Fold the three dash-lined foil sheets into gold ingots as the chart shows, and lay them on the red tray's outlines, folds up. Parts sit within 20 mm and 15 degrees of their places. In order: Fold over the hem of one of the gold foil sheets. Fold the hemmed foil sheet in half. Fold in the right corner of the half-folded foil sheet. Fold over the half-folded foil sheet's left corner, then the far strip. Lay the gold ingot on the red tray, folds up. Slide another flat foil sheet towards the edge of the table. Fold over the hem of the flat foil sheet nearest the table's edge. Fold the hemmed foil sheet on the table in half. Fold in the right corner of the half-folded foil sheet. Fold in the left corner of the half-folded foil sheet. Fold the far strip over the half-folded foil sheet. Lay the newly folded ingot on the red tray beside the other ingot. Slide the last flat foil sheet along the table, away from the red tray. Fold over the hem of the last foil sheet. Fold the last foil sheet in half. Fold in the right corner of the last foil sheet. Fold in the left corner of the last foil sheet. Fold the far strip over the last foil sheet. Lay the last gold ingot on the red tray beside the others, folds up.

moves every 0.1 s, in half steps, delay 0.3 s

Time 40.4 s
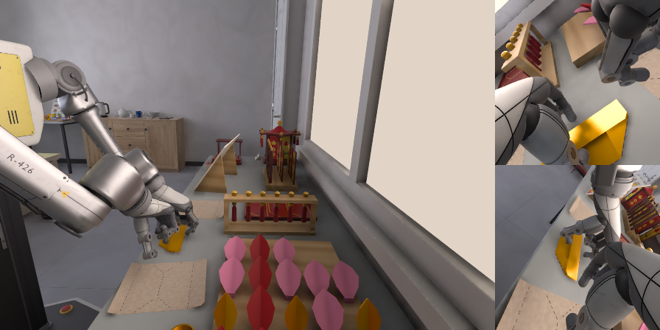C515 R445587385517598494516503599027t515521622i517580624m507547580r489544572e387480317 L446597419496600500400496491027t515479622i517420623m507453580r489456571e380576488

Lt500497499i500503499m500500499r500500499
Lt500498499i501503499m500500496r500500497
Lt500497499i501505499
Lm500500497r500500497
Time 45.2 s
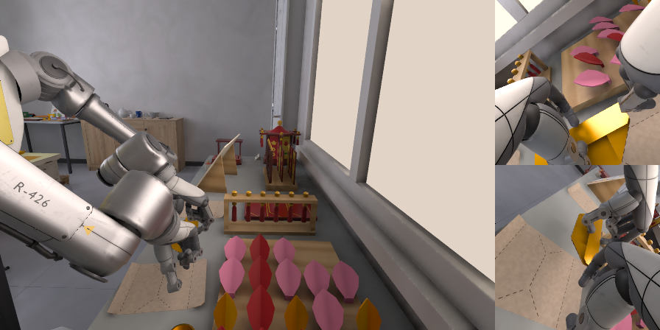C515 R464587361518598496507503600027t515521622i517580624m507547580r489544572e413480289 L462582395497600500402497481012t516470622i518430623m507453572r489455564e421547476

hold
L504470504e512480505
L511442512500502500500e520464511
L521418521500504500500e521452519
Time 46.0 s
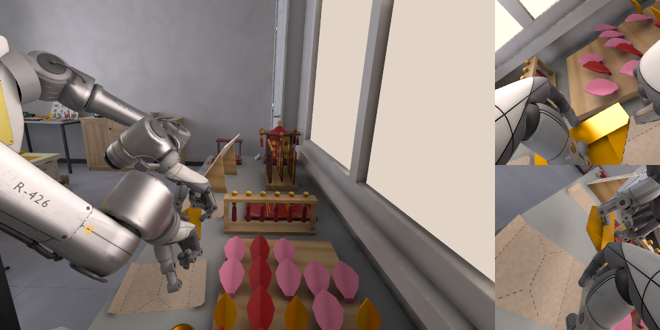C515 R465587361518598496507503600027t515521622i517580624m507547580r489544572e413480289 L465571397497600499402497482012t516470622i518430623m507453572r489455564e428534480

L573478569500504500500
L575486571500504500500
L575488571500504498500
L575488571500504498500
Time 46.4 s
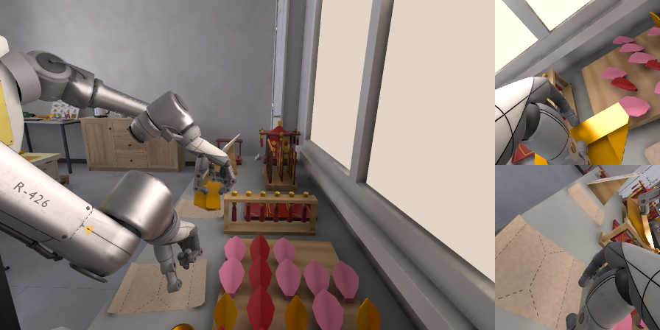C515 R464587361518598496507503600027t515521622i517580624m507547580r489544572e413480289 L477559409496600499401496485012t516470622i518430623m507453572r489455564e428522490

L577490573500504498500e491466524
L577490573500504498500
L575490571500504498500
L575490571500504498500
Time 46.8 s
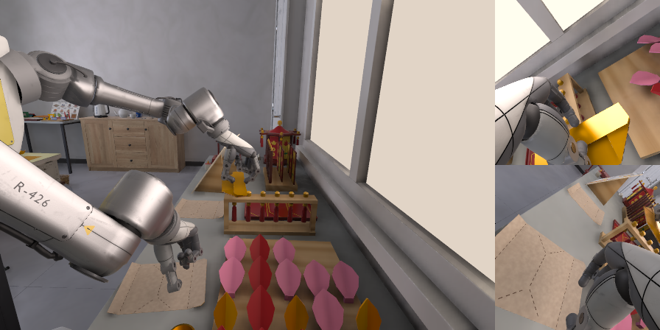C515 R464587361518598496507503600027t515521622i517580624m507547580r489544572e413480289 L496556426495600500401495489012t516470622i518430623m507453572r489455564e424512500

L575490571500504498500
L575492571502504498500
L575494571502504496500
L573504571500504496500
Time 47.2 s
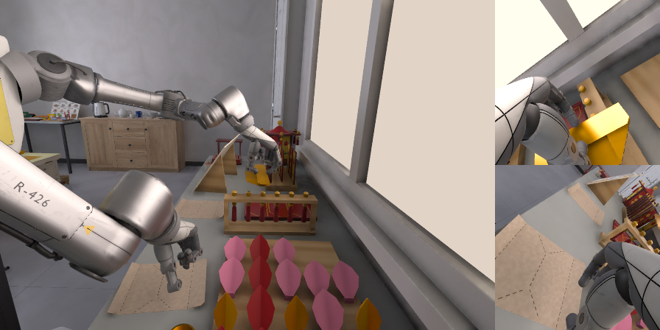C515 R464587361518598496507503600027t515521622i517580624m507547580r489544572e413480288 L512555442495600499400495492012t516470622i518430623m507453572r489455564e424508502

L571520569500504498500
L560548557502504498500
L546574542502504498500e522530463
L533592531502504498500e518538463
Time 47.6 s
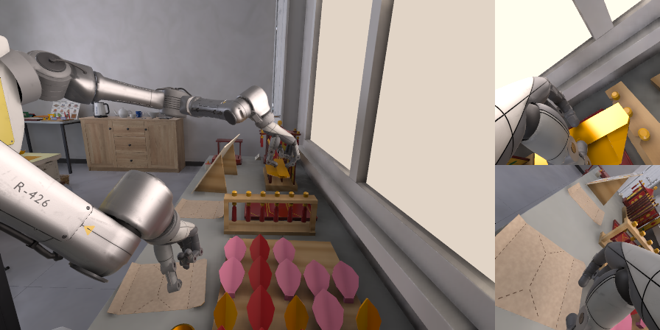C515 R464587361518598496507503600027t515521622i517580624m507547580r489544572e413480288 L529555457496600499400496496012t516470622i518430623m507453572r489455564e427507499

L523600523502504498500
L519606519502504498500
L517600517500504498500
L511582512
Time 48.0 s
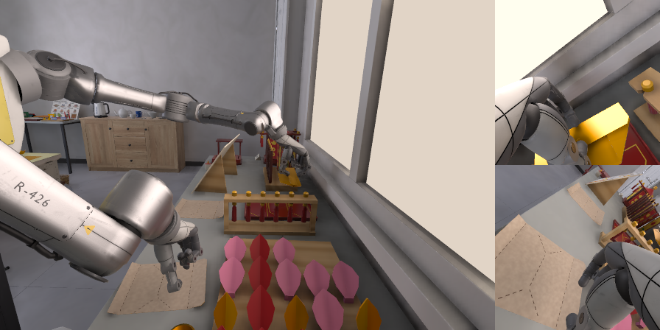C515 R465587361518598496507503600027t515521622i517580624m507547580r489544572e413480288 L538568466496600500400496498012t516470622i518430623m507453572r489455564e430511494

L506558506502502498500
L502528500
L498508498
hold
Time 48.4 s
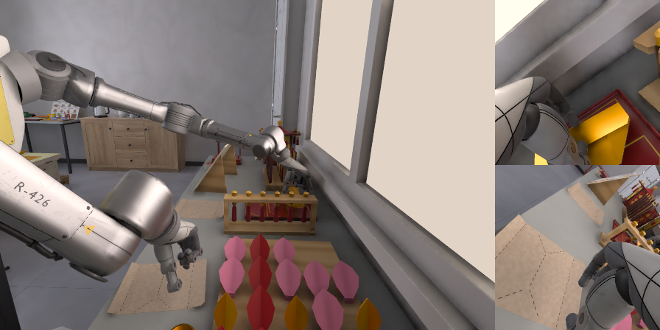C515 R465587361518598496507503600027t515521622i517580624m507547580r489544572e413480288 L542588470496600499400496501012t516470622i518430623m507453572r489455564e432520485

hold
hold
hold
hold
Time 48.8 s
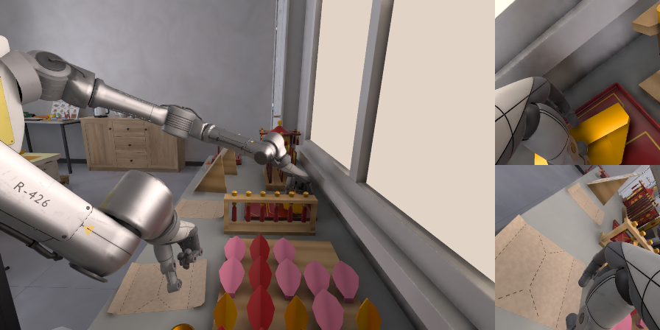C515 R464587361518598496507503600027t515521622i517580624m507547580r489544572e413480288 L543592471496600500400496502012t516470622i518430623m507453572r489455564e433522483

L494496496
hold
hold
hold
L498518498
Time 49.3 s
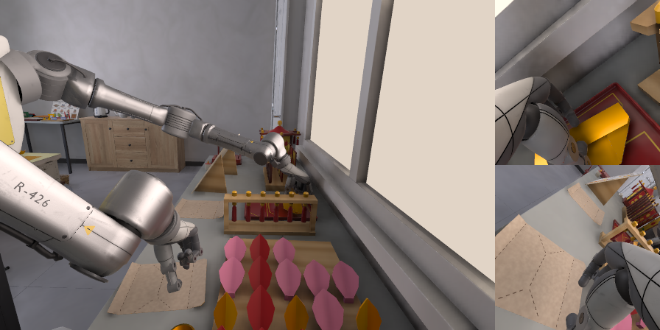C515 R464587361518598496507503600027t515521622i517580624m507547580r489544572e413480288 L543592470496600500400496502012t516470622i518430623m507453572r489455564e433522483

L498536496
L496534496
L496516498
hold
hold
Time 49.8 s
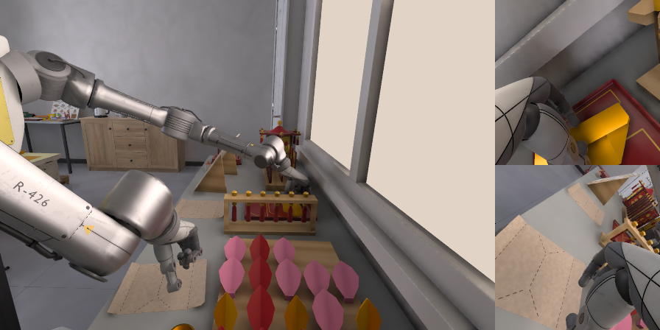C515 R464587361518598496507503600027t515521622i517580624m507547580r489544572e413480288 L543597470496600500400496502012t516470622i518430623m507453572r489455564e434525480

L496504500
hold
hold
Lt500496499i500503500m500499499r500499499
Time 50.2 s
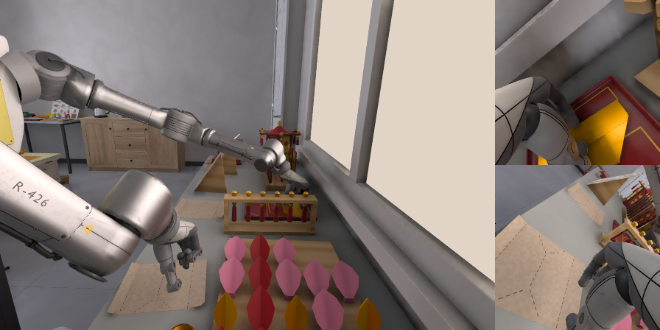C515 R464587361518598496507503600027t515521622i517580624m507547580r489544572e413480289 L543598470497600500400497501012t516470622i518430622m507453572r489455564e434525479

Lt500499500i500499501m500500501r500500501
Lt499504500i499494501m500500505r500501505
Lt499508500i499490501m500501508r500501506
Lt498509501i498489502m500500506r500501506
Lt499508501i499491501
Lt499506501i499493501
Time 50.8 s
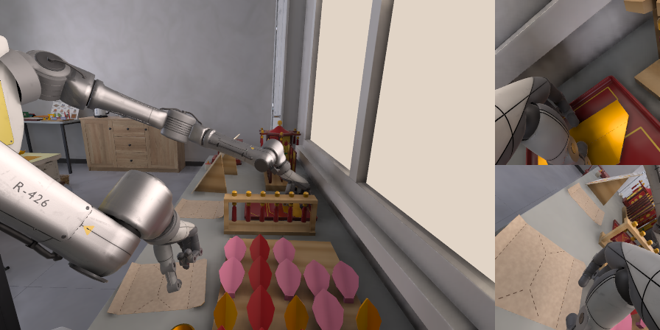C515 R464587361518598496507503600027t515521622i517580624m507547580r489544572e413480289 L543598470497600500400497502014t516471621i518428623m507453575r489456567e434525479

Li499494501
L496500498
L496494498
L492486500i499497502
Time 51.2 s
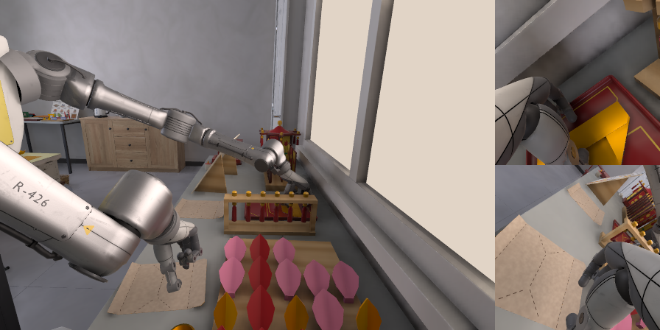C515 R464587361518598496507503600027t515521622i517580624m507547580r489544572e413480289 L543598470497600500400497502027t515480622i517420623m507453580r489457572e434525479

L476480501500500504500t500499500
L456480500500500508500t500498500i500502500
L446490502500500510500t500498500i500503499
L448502500500500508500t500498500i500503499e481494531
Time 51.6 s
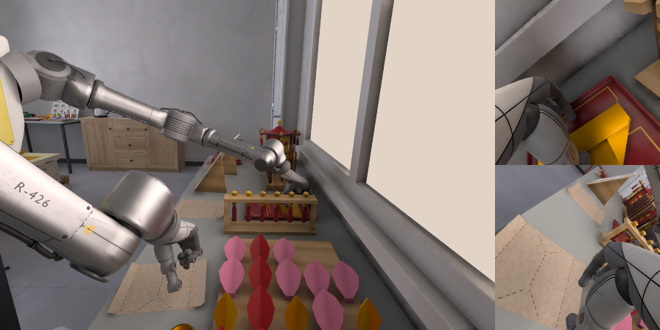C515 R465587361517598496507503600027t515521622i517580624m507547580r489544572e413480288 L543597470496600500400496502031t514482622i516416624m507453580r489457572e432525482

L466510499500500506500
L490510500i500501500
L514506499
L528504497
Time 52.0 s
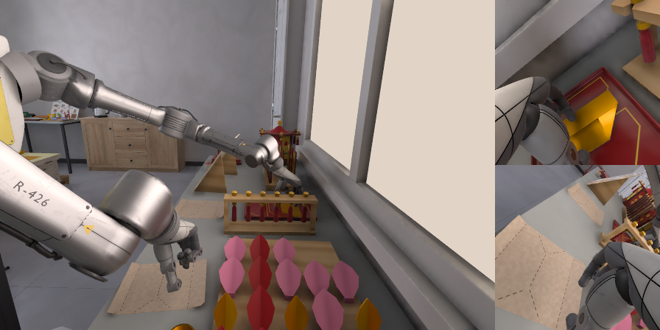C515 R464587361518598496507503600027t515521622i517580624m507547580r489544572e413480288 L534596470491600500400491501028t515480622i516419624m507453580r489457572e428523490

L538502496
L538502498i499495502
L522500499i499494502
L504494498i499493503
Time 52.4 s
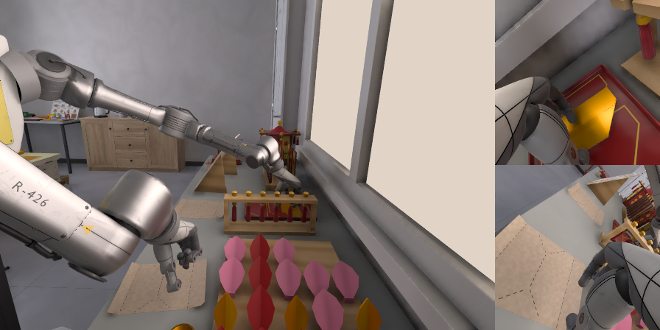C515 R464587361518598496507503600027t515521622i517580624m507547580r489544572e413480288 L536597470490599500401490501024t515479622i517423622m507453580r489457572e430523486

L496482500
L496472500i499494502
L496476498i500499500
L496486498i500502499
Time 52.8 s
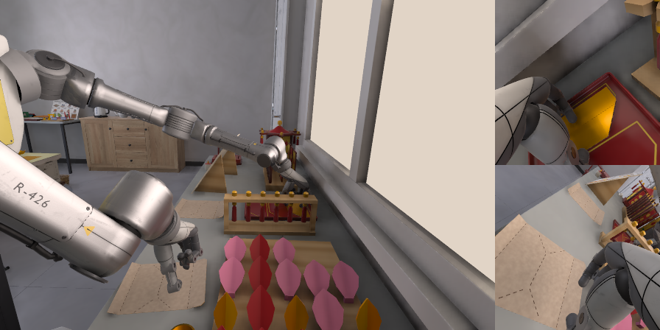C515 R465587361518598496507503600027t515521622i517580624m507547580r489544572e413480289 L541597470490599500401490502025t515479622i517421623m507453580r489457572e435523479

Li500503499
hold
R496494500
R484470507
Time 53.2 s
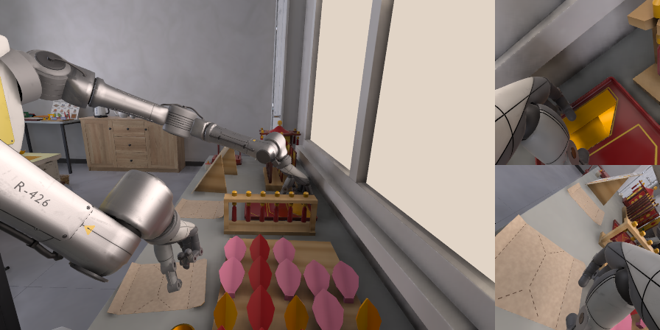C515 R464587361518598496507503600027t515521622i517580624m507547580r489544572e413480288 L541593470490599500401490502027t515479622i516418624m507453580r489457572e434521481

R469444517
R443436534
R418444549
R403460558
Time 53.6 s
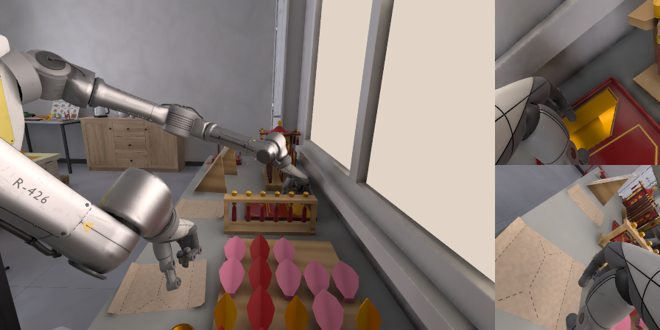C515 R463583363518598496507503600027t515521622i517580624m507547580r489544572e413474288 L541593470489599500401489502026t515479622i516419624m507453580r489457572e434521481

R397474562
R393482564
R395484564
R395486564
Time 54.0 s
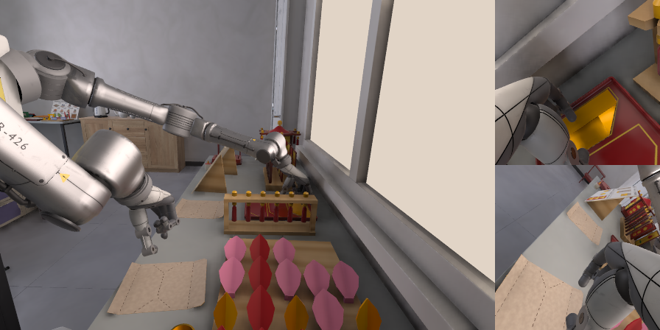C515 R445573373518598496507503600027t515521622i517580624m507547580r489544572e412464291 L541593470489599500401489502026t515479622i516419624m507453580r489457572e434521481

R395484564
R393484564e513494563
R397486560e513496569
R418488549e512498557
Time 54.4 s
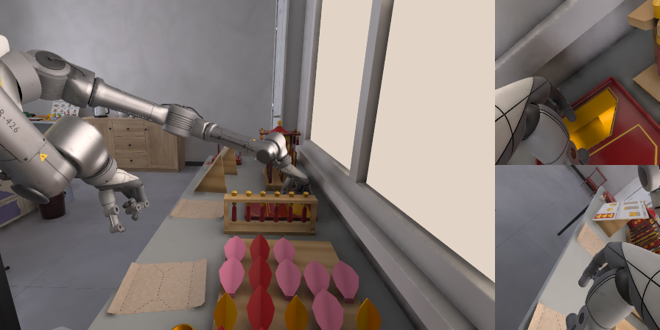C515 R426570385518598496507503600027t515521622i517580624m507547580r489544572e414462297 L541593470489599500401489502026t515479622i516419624m507453580r489457572e435521481

R443492532e508500540
R469496515
hold
hold
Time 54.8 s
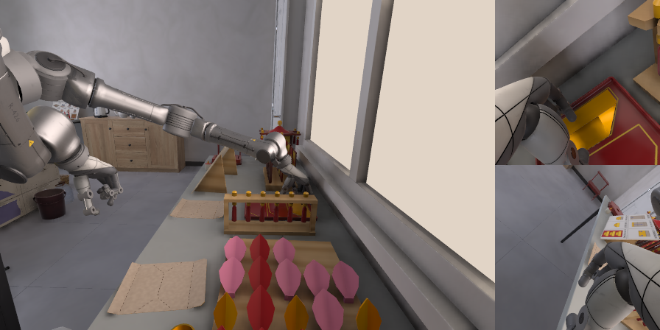C515 R406567398518598496507503600027t515521622i517580624m507547580r489544572e416461310 L541593471489599500401489502026t515479622i516419624m507453580r489457572e435521481

hold
R498498500
R500498504502504500500
R507496512506514498500
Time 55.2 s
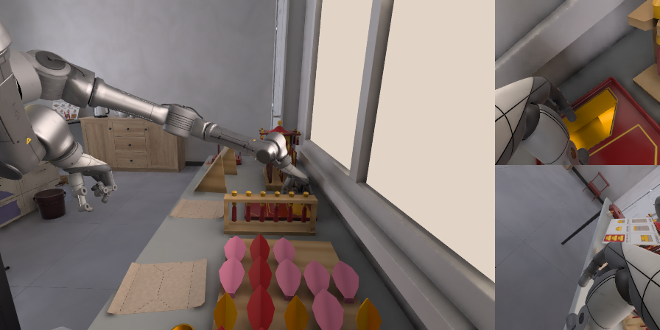C515 R403567400518598496507503600027t515521622i517580624m507547580r489544572e417461313 L541593470489599500401489502026t515479622i516419624m507453580r489457572e435521481

R517496521510526498500e507546486
R527494529516540497500e511570476
R537492530520554497500e509592476
R547490524522564499500e505606474
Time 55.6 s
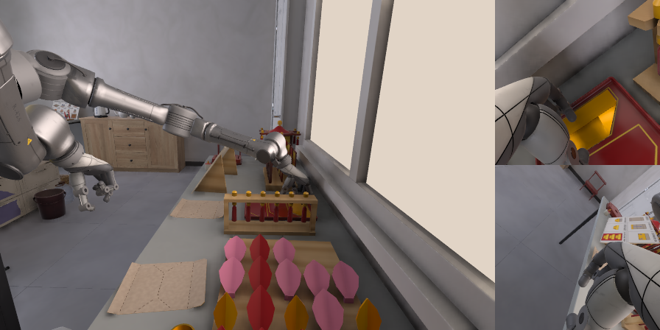C515 R404567401518598497511501599027t515521622i517580624m507547580r489544572e417463313 L541593470489599500401489502026t515479622i516419624m507453580r489457572e435521481

R552490510522572501500e497620472
R552490492520580503500e491624476
R547494472516582505500e483626479
R540502458512578507500e477622481
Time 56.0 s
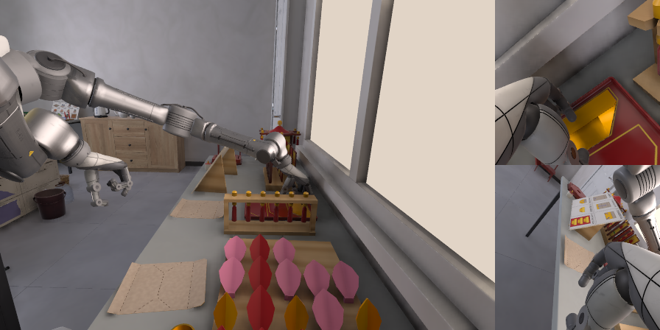C515 R412565408518598503546489588027t515521622i517580624m507547580r489544572e419480309 L541593470489599500401489502026t515479622i516419624m507453580r489457572e435521481

R532504449508570506500e473606487
R520508447504560506500e474584493
R510508454500548506500e478564497
R503506468498532504500e484544501
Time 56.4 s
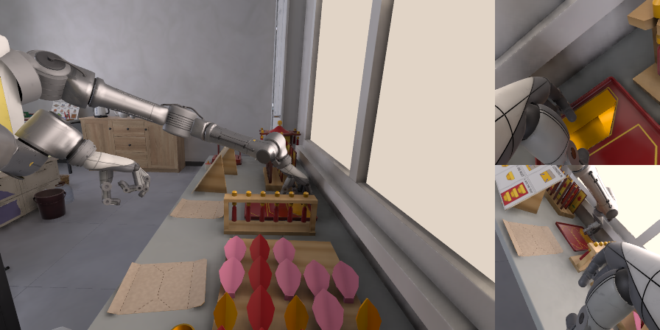C515 R423564402515599505590484542027t515521622i517580624m507547580r489544572e414510303 L541593470489599500401489502026t515479622i516419624m507453580r489457572e435521481

R501502482498516500500
hold
hold
hold
